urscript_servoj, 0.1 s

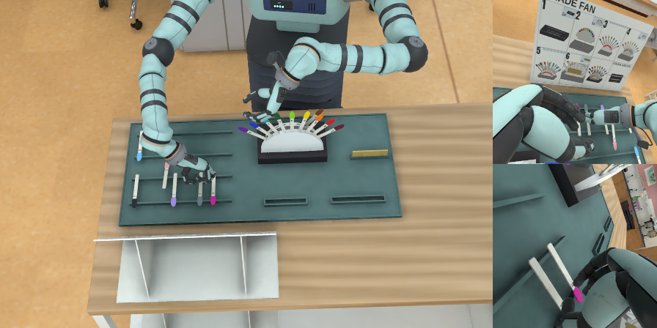R joints 72 42 -51 50 130 -82 -73, 653 -198 45, 31 5 -95, -18 98 -1, 10, tips 14 23 90, 15 55 91, 5 37 62. L joints 92 43 -57 97 96 -73 146, 553 -64 283, -6 -88 -46, -81 -23 54, 20, tips 13 -23 104, 20 -56 105, 5 -55 105. Torso joints 215. Base. Camera 1625 192 1605, -56 -14 -82, -17 98 -6
servoj([1.2546, 0.7404, -0.8820, 0.8693, 2.2755, -1.4274, -1.2705]) # right
rq_move(223) # right
set_thumb([0.014, 0.023, 0.090]) # right
set_index([0.015, 0.055, 0.091]) # right
set_middle([0.005, 0.037, 0.062]) # right
servoj([1.6078, 0.7508, -0.9863, 1.6955, 1.6694, -1.2753, 2.5565]) # left
rq_move(191) # left
set_thumb([0.013, -0.023, 0.104]) # left
set_index([0.020, -0.056, 0.105]) # left
set_middle([0.005, -0.055, 0.105]) # left
set_torso([0.215])
set_base([0.000, 0.000, 0.0000])

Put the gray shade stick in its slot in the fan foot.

servoj([1.2508, 0.7330, -0.8803, 0.8580, 2.2726, -1.4246, -1.2803]) # right
rq_move(222) # right
set_middle([0.005, 0.037, 0.063]) # right
set_base([0.000, 0.000, -0.0001])
